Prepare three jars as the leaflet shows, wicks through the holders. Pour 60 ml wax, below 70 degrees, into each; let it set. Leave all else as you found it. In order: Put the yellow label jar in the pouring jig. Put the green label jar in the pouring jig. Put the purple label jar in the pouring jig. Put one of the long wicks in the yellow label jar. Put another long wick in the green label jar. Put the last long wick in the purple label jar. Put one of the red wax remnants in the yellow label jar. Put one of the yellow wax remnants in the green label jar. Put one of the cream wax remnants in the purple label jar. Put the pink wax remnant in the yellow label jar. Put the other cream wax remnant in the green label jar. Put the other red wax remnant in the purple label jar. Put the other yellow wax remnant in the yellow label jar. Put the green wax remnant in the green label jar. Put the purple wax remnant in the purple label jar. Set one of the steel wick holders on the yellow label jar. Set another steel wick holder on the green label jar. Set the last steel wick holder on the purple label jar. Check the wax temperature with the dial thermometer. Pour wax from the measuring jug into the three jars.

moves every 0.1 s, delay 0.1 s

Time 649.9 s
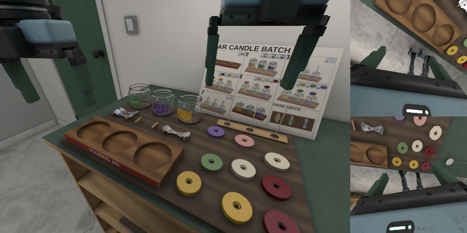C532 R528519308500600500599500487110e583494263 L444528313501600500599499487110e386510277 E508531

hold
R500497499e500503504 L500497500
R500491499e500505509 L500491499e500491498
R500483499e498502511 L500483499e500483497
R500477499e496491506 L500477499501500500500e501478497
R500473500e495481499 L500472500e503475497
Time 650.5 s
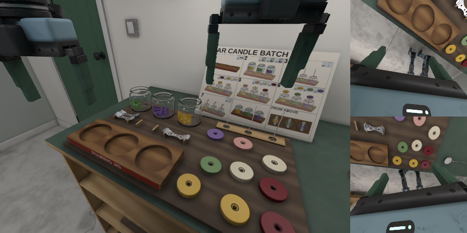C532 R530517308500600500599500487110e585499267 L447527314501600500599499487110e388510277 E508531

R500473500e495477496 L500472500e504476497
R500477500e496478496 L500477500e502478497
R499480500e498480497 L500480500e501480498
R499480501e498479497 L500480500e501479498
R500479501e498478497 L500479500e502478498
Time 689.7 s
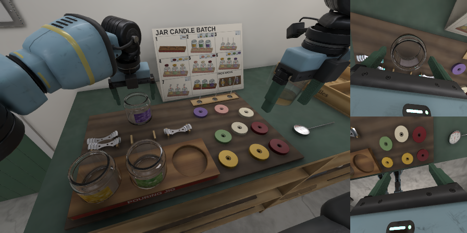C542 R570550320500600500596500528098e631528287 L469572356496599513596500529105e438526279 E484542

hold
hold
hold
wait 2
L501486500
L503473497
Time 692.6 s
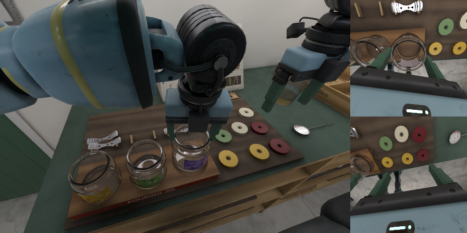C542 R570550320500600500596500528098e631528287 L514563307500599514600500500082e440514277 E484542

L501514499
L501516499
L500514500
L500508500
hold
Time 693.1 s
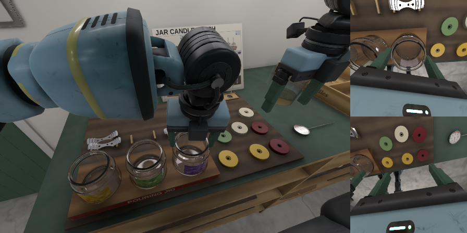C542 R570550320500600500596500528098e631528287 L514570307500599514600500500082e439518278 E484542

hold
L500502499500501500516
hold
hold
hold
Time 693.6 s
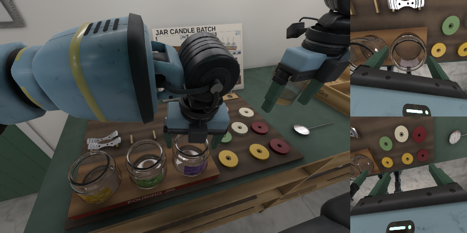C542 R570550320500600500596500528098e631528287 L514570307500599514600500499098e439518278 E484542

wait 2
L499487500
R498500502500500500493 L495474499500499500500
R492502511502500500500 L480473494499498500500
R484504523505500501489 L464479489499497500500
R475505534507500502500 L453487487498496500500
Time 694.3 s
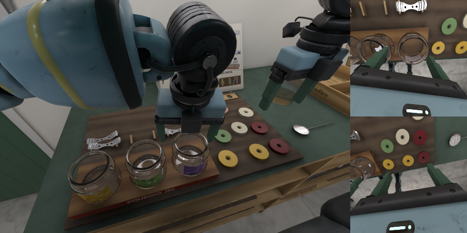C542 R567551323499600502596500528084e630528289 L508561305500599513600500501098e436514277 E484542

R470506542508500503489e479497520 L450492485498496500500
R469507545509500503500 L449495484497496500500e453498483
R469506545510500502489 L449495484498496500500e454499480
R469506545511500502500 L450495484498496500500e455500477
R469506545510501503488 L450496484497496500500
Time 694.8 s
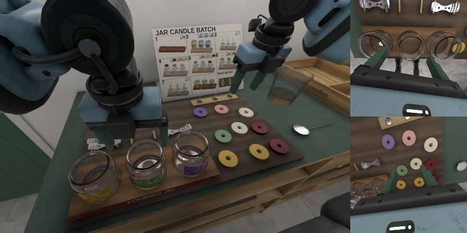C542 R552554345495598518596500528057e618526299 L482557297500599510600500509098e411513268 E484542

R469506545510500503500 L450495484497496500500
R469506545510500503489 L450496484497496500500
R469506545511500503500 L450496484498496500500
R470506543510500503496e471501513 L450495484498496501500e465503464
R477508533508500502500 L450495484497496500500
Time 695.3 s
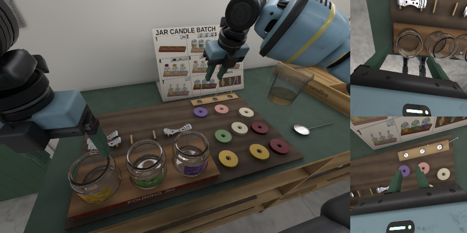C542 R535557369490593534596500528030e603528309 L455555288500600507599499516098e389516252 E484542

R485508522506500501500 L450495484497496500500
R493506511 L451495484498496500500
L451494485498495500500
L450495484498495500500e480508460
L452496485498496500500e484505461
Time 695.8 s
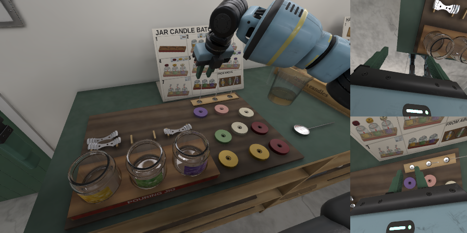C542 R529560377489591540596499528030e595529312 L428552279500600502597499524098e374521231 E484542

R500501500 L461496488498497500500
L472497491
L485498495499499501500
hold
hold
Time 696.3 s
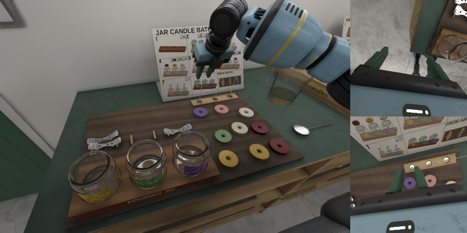C542 R529560377489591540596500528030e596529312 L412550274500600500596500528098e368524216 E484542

hold
R502507502
R504514504500500501500
R504518506
R502518507
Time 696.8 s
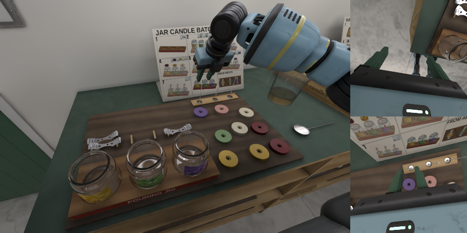C542 R530564379488591540596500528030e596531312 L412550274500600500596500528098e368524217 E484542

R499517506
R498513505
R499507503
hold
hold
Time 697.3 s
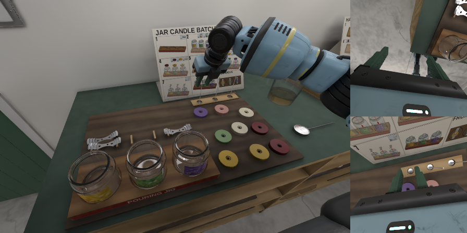C542 R530570381488591540596500528030e596534312 L412550274500600500596500528098e368523217 E484542

R500500500500500500470
hold
hold
hold
hold
hold
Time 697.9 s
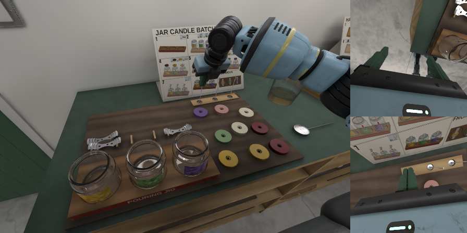C542 R530570381488591540596500528001e596534312 L412550274500600500596500528098e368524217 E484542

R499487499
R496475495
R486473482e496483500
R475479469
R469483462
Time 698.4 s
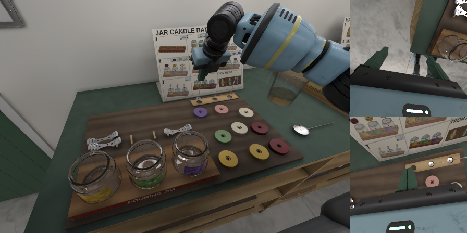C543 R524566377488591541596500527001e592535312 L410555276500600500596500527098e365528219 E484542

R468486461
R469486461
R469486461
R468486461e482487502
R468487461e478485502
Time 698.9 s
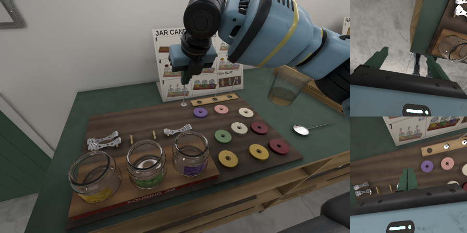C543 R507559356488591541596500527001e586530314 L410555276500600500596500527098e365528219 E484542

R469486461
R468485461
R468487461 L500501500
R468487461
R468486460e468482496
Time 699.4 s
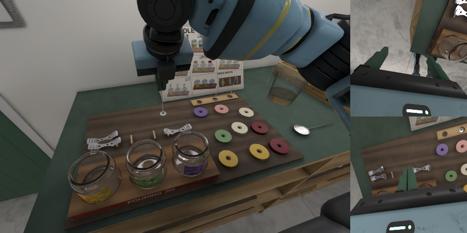C542 R493546334488591541596500528001e575518314 L412550274500600500596500528098e368523217 E484542

R469487460e469481494
R469488460e468474489
R468491460e467475487
R468493460
R467495459
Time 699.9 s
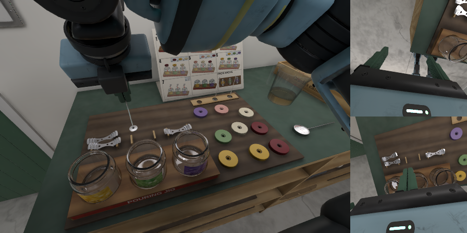C542 R476540312488591541596500528001e557507309 L412550274500600500596500528098e368524217 E484542

R467498460
R469499461
R475500468
R481500476e479494487
R490500488
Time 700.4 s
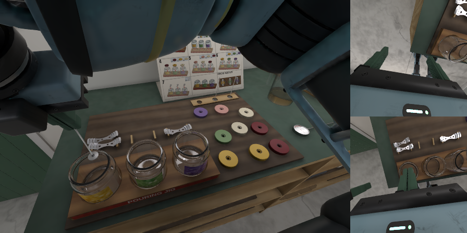C542 R461539293488591541596500528001e537503302 L412550274500600500596500528098e368524217 E484542

R497500496
hold
hold
R499511499
R499524499
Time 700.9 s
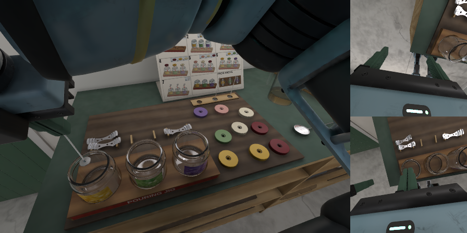C542 R459539290488591541596500528001e534501299 L412550274500600500596500528098e368523217 E484542

R499536499
R500542500
R500542499
R500538499e498517506
R500528499e498510503
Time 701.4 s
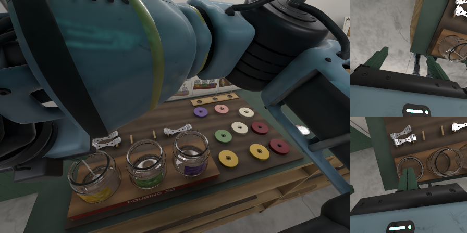C542 R459559290488591541596500528001e533510303 L412550274500600500596500528098e368523217 E484542

R500517500500500500525
R500508500
hold
hold
hold
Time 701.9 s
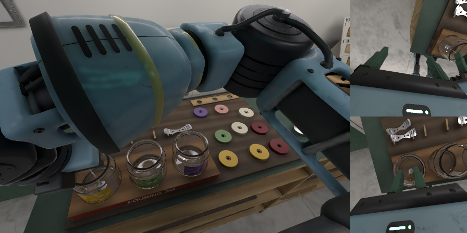C542 R459566290488591541596500528026e532514304 L412550274500600500596500528098e368524217 E484542

hold
R500487500
R500472501
R502460503
R506457506
R518467518
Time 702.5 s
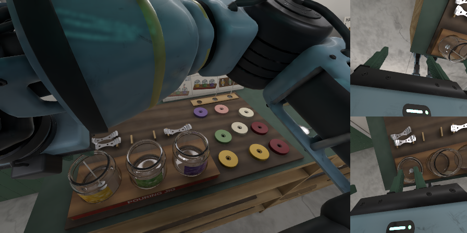C542 R459553291488591541596500528026e533509303 L412550274500600500596500528098e368524217 E484542

R529482531e536492511
R536493538e544500515
R537498539e544506515
R536501537e543509513
R536502537e541510510
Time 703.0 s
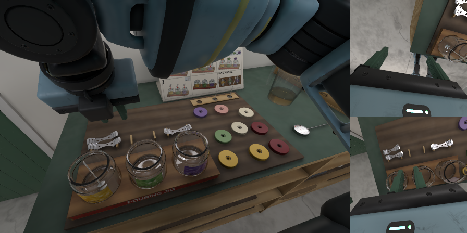C542 R475546308488591541596500528026e551507309 L412550274500600500596500528098e368524217 E484542

R536504538e541512508
R536505538e541511505
R536506537e540512503
R536506537500500500503e540513501
R536506537e536512499
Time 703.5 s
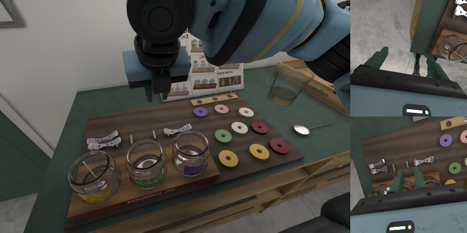C542 R495548328488591540596500528026e574513313 L412550274500600500596500528098e368524217 E484542

R536506538e534511497
R536506538e532512496
R536507538e530512495
R536506537e527510494
R536506537e524510494
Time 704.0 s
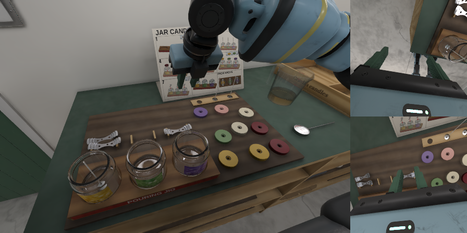C542 R514552348488591540596501528029e592519311 L412550274500600500596500528098e368523217 E484542

R536506537e521509494
R536506537e519509494
R537507537e515508495
R536506537e513507495
R536506537e510506496
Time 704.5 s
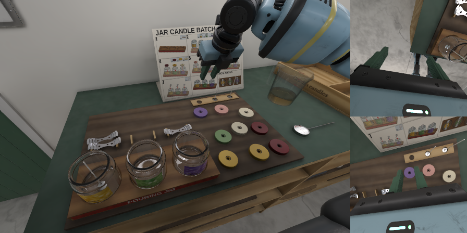C542 R533556368488591540596501528029e603524308 L412550274500600500596500528098e368524217 E484542

R534506535
R526509527
R517510517501500499500
R508507509
hold
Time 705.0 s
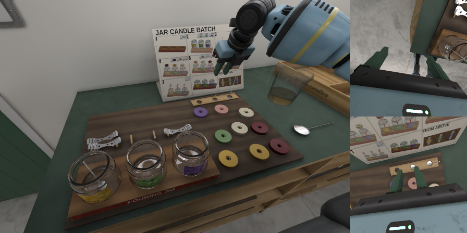C542 R547560383488591540596500528029e605528307 L412550274500600500596500528098e368524217 E484542

R500500500
hold
R500501500
R502507501
R504515502
R504518504
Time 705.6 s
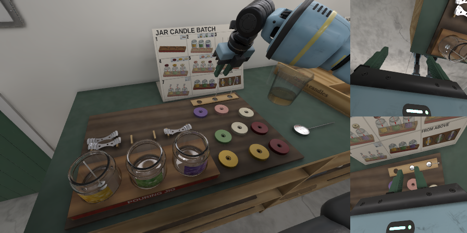C542 R548562383488591541596500528029e606529307 L412550274500600500596500528098e368524217 E484542

R501518506
R499516506
R498513505
R499508503
hold
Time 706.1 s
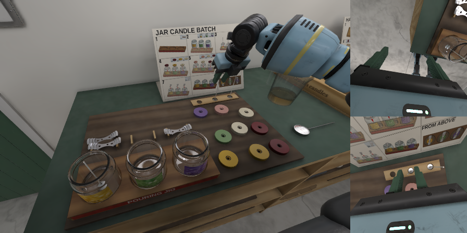C542 R548570386488591540596500528029e606533308 L412550274500600500596500528098e368524217 E484542

hold
R500499500500500501471
hold
R500500500500500500500
hold
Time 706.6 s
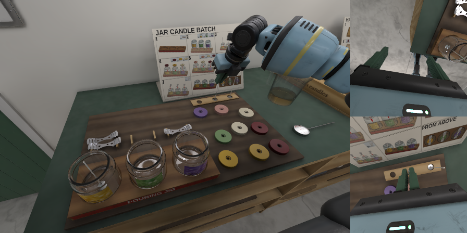C542 R548570386488591540596501528002e606533308 L412550274500600500596500528098e368524217 E484542

hold
hold
R499487498e499491500
R496475494
R486472481
R476478467
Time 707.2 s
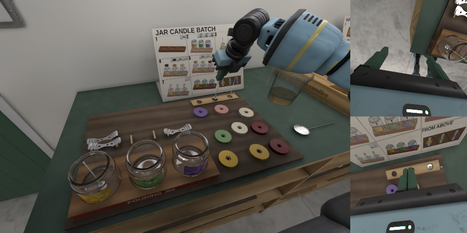C542 R547565385488591541596500528001e605530308 L412550274500600500596500528098e368523217 E484542

R472481460
R471484459e498488499
R470484458
R470484458
R470485458
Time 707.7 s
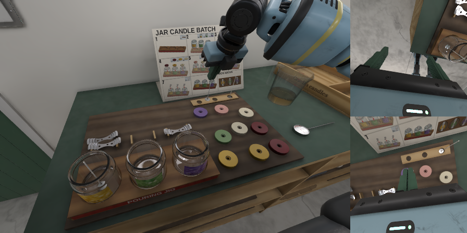C542 R533555365488590541596500528001e605524307 L412550274500600500596500528098e368524217 E484542

R469485458
R469485458e483486504
R470485458e482483503
R470484458e478482503
R470484458e475482503
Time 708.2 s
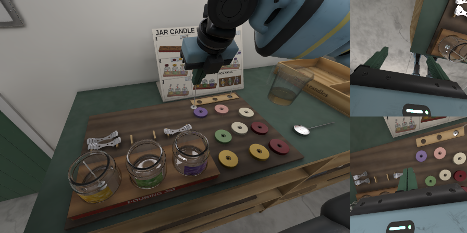C542 R517547342488590541596500528001e597517309 L412550274500600500596500528098e368524217 E484542

R470486458
R470488458
R469491457
R469493456
R469497457e463484497
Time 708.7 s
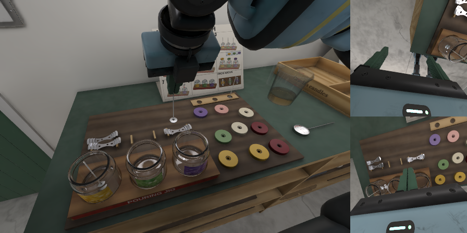C542 R501540319488590541596500528001e581508310 L412550274500600500596500528098e368524217 E484542

R470499458e464484495
R476500465e469487494
R482499474
R490500486
hold
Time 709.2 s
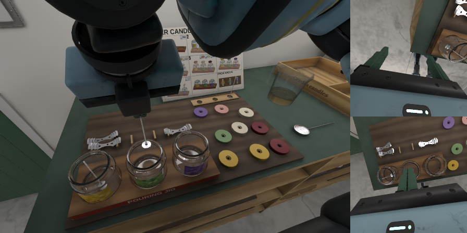C542 R487539299488590541596500528001e563501308 L412550274500600500596500528098e368524217 E484542

hold
hold
R501511500
R501524500
R501536501
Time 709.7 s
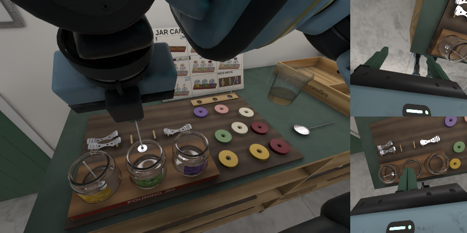C542 R487540298488590541596500528001e562501308 L412550274500600500596500528098e368523217 E484542

R501543501
R500544500
R500539499e498516506
R500528499
R500517499500500500525
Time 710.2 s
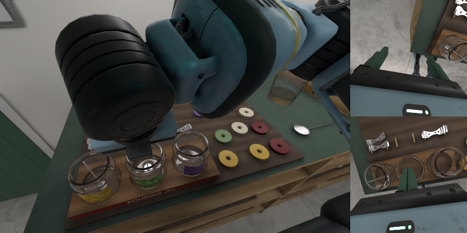C542 R487561298488591541596500528001e561511312 L412550274500600500596500528098e368523217 E484542

R500508500
hold
hold
hold
hold
R500487501
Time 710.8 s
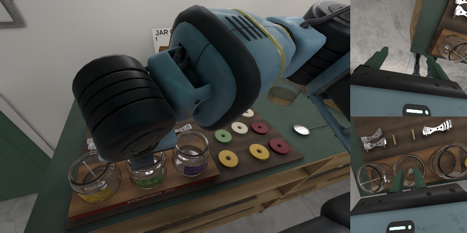C542 R487566298488591541596500528026e560514313 L412550274500600500596500528098e368524217 E484542

R502473503
R510463510
R517460519 L500500500
R522461525
R525464529
